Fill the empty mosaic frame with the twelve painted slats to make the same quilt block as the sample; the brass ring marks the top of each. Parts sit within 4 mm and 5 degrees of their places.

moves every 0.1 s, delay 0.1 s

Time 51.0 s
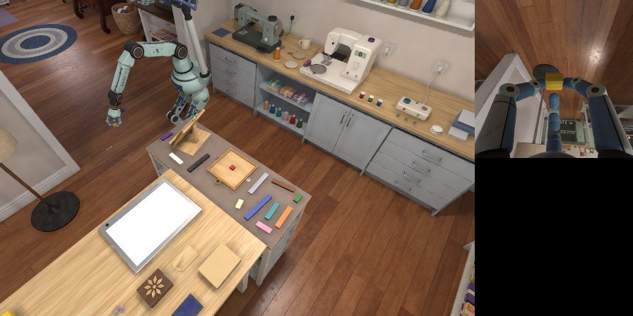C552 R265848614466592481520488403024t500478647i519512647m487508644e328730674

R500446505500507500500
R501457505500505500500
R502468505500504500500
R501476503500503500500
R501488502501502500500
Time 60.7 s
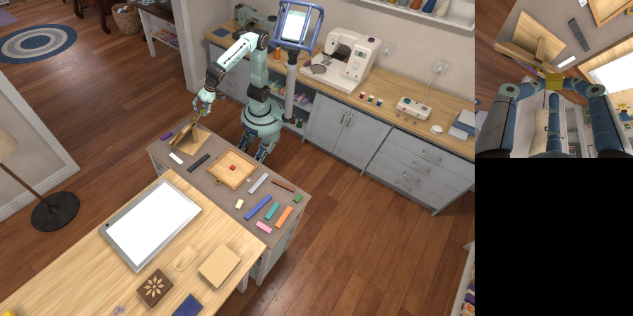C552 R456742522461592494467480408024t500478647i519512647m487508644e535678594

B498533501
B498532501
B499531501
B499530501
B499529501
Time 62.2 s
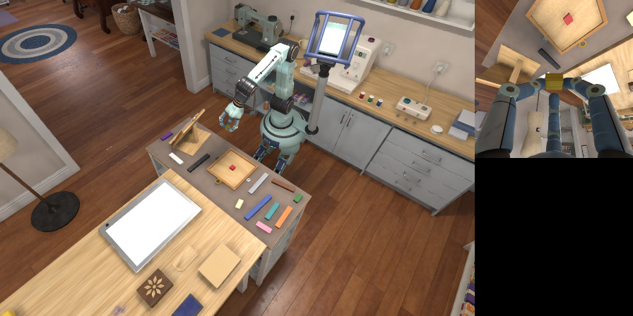C552 R490742494461592494468480407024t500478647i519512647m487508644e567678568

B500517500
B500515500
B499513501
B499512501
B500511500
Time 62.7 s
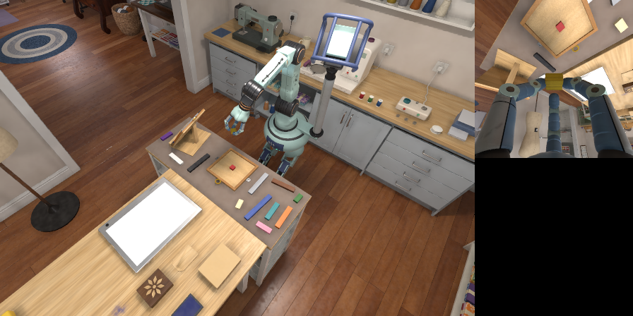C552 R498742488461592494468480407024t500478647i519512647m487508644e575678562

B500510500
B500508500
B500506500
B500505500
B499504500
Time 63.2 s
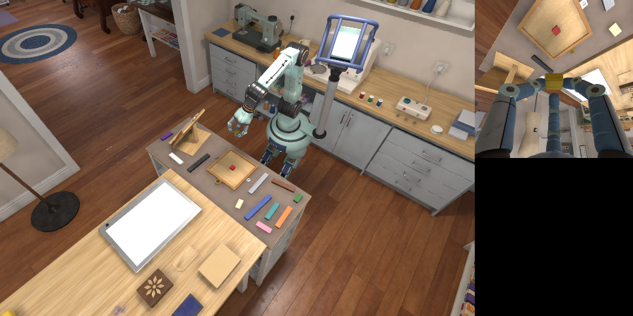C552 R501742485461592493468480407024t500478647i519512647m487508644e578678559

B499503500
hold
hold
hold
R499501500500502500500
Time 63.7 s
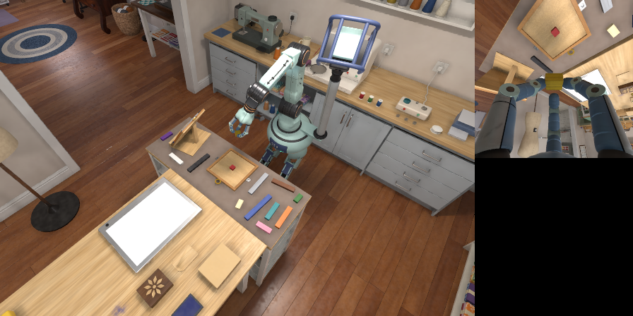C552 R502742485461592493468480407024t500478647i519512647m487508644e579678559

R498504500500505500500
R495511501500509500500
R493519501500513500500
R491528501500516500500
R490534502500518500500
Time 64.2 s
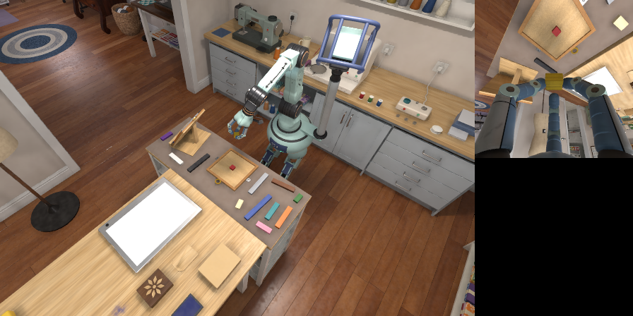C552 R500748485461592500454480414024t500478647i519512647m487508644e575678554

R490539502500519500500
R490545502500519500500
R490547502500518500500
R490549502500519500500
R489549502500519501500
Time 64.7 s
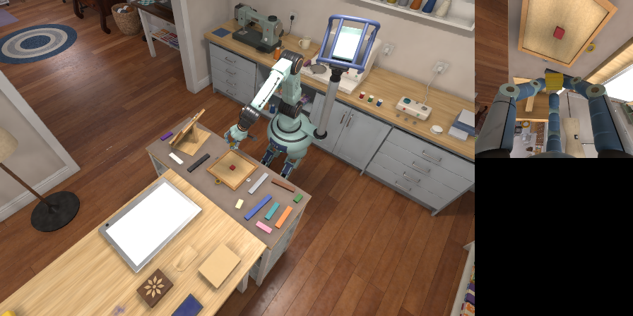C552 R494772487463592514426480435024t500478647i519512647m487508644e565683541

R489548501500518501500
R491545502500517500500
R492542502500515500500
R494535501500510500500
R497530500500506500500
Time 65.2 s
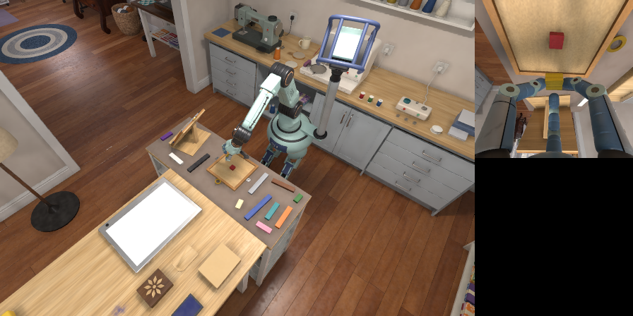C552 R490794488469592525411480459024t500478647i519512647m487508644e556690530

R499521500
R500513500
R500506500
hold
R500500500499500500500
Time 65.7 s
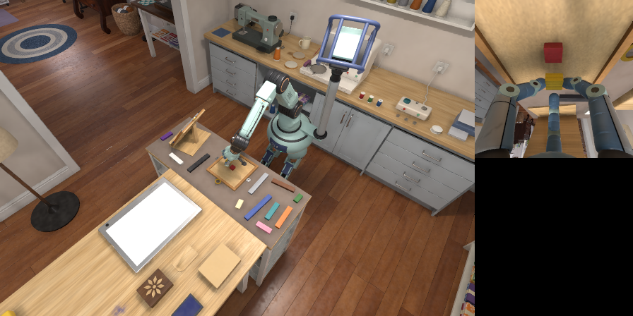C552 R489805489470592527409480464024t500478647i519512647m487508644e552694525

hold
hold
R501507501501499500500
R501515500
R501516499
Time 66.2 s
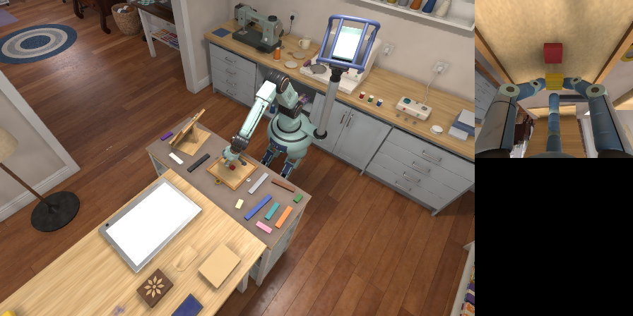C552 R489807489470592526409480464024t500478647i519512647m487508644e551695524

R501513499
R502509499
R503506498
hold
R502502499
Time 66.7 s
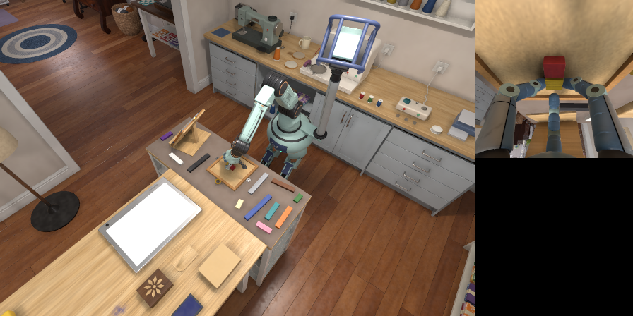C552 R490813488470592527409480463024t500478647i519512647m487508644e550697522

R501501499
hold
hold
Rt500503499i496494497
R500499499t500501500i499498499
R500498499t500499500i501501500m499501500
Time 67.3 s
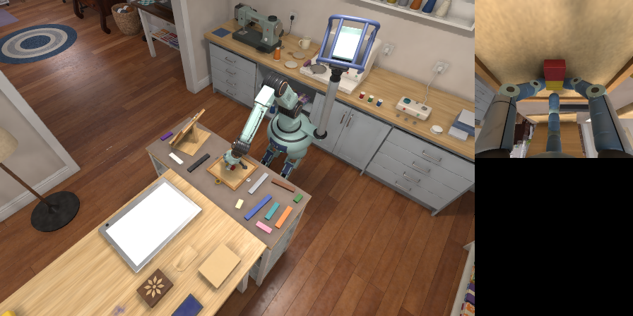C552 R490813488470592526409480463024t500478647i519512647m487508644e550697522

R501496499t500497500i503501500m497502500
R501492500t500495499i505502500m495503500
R500487500t500484499i515507499m484509501
R501481497t500476500i521511499m475514502
R503477491500499500500t500481500m478512502
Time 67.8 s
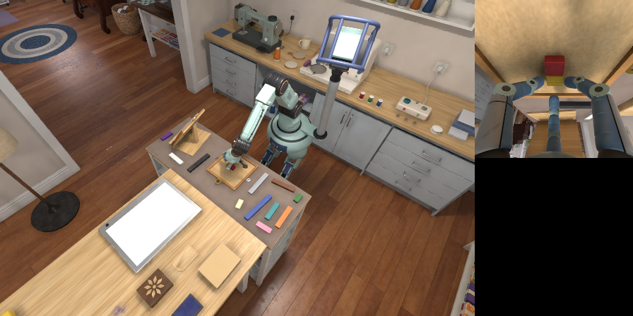C552 R490808487470592526409480463048t500466646i529517647m476514645e552695524

R506480479500497500500i509505500
R508485465501496501500i503502500
R512493451501494501500
R515498443500493500500
R516500440500493500500m499501500
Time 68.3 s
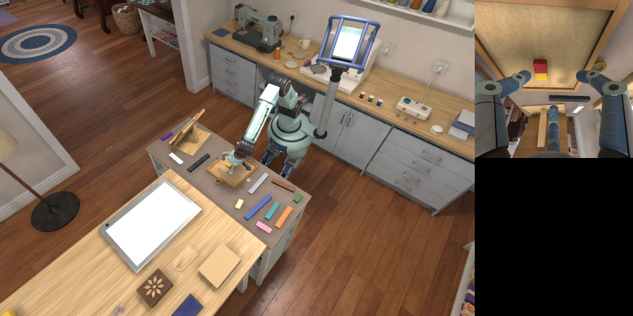C552 R495800469467591525412480456080t500451646i542524647m459524647e554699516

R516501438500493501500
R516501437500492501500
R516502438500492501500
R514504446500493501500
R512505452499494501500
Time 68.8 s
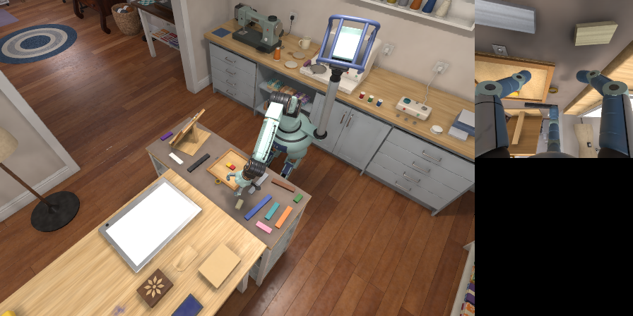C552 R504801436463590521419480445081t500451646i542524647m458524647e556715497

R508505467499496501500
R505504481499497501500
R502502491
hold
hold
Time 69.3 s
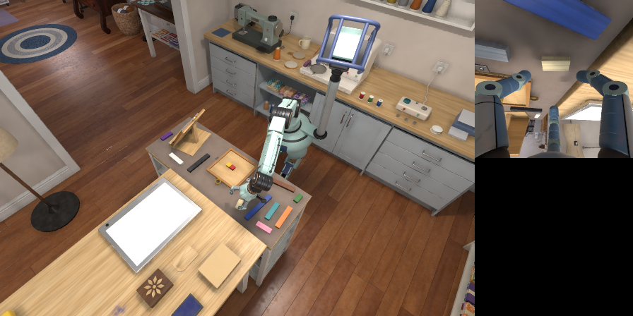C552 R507803423461590518423478440081t500451646i542524647m458524647e557723491

hold
R498501501
R496503501
R493508502
R492514502501499500500
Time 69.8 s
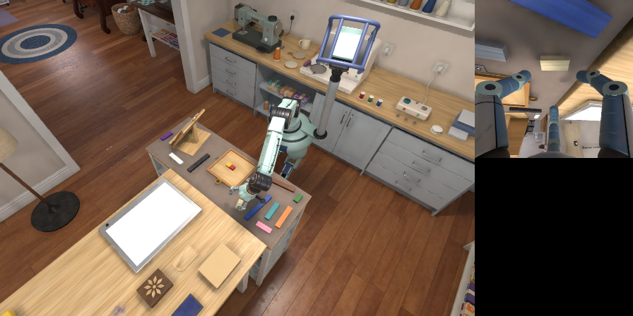C552 R505804423461590518423478440081t500451646i542524647m458524647e556724491

R493519502
R495520501
R498517501
R499512500
R500505500
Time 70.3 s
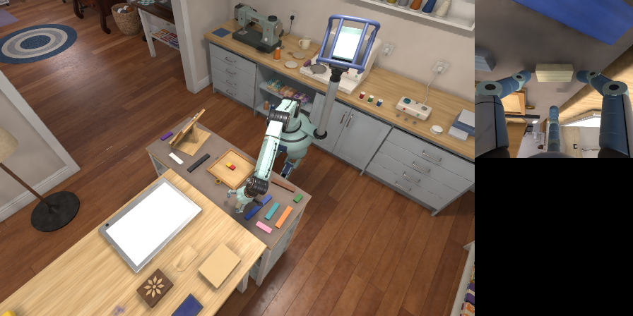C552 R503813424460590518423479439081t500451646i542524647m458524647e555727490

hold
R500500500
hold
Rt500506500i495497500m505497500
Rt500512500i490494500m510494500
Rt500512500i490494500m510494500
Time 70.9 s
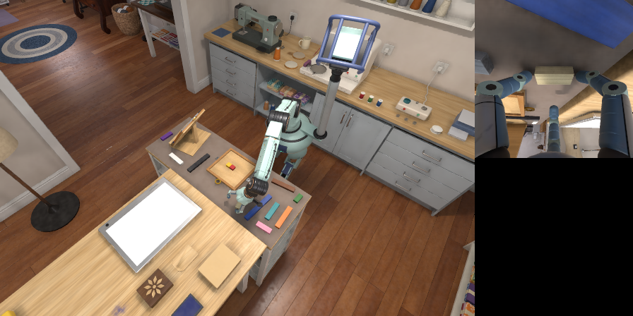C552 R503814424460590518423479439071t500457647i538522647m462522647e554728490

Rt500504500i497498500m503498500
Rt500503499i495497499m504498499
Rt500503499i495496498m504498499
R500499500t500505499i493495498m505497499
R500494500t500505499
